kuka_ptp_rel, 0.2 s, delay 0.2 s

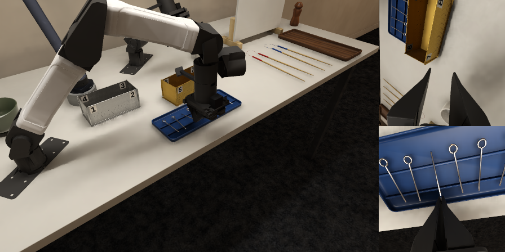R joints 32 43 65 70 92 65, 414 -36 31, 4 -1 -100, 55 84 1, 2. L joints 5 -38 130 62 82 72, 250 220 144, 42 -17 -89, -81 38 -45, 35. Camera 567 -596 489, -22 73 -64, 96 29 0

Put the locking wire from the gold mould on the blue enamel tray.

R: PTP_REL {A1 0.00, A2 0.00, A3 0.43, A4 -0.52, A5 0.00, A6 0.00}
R: GRIP(1.0)
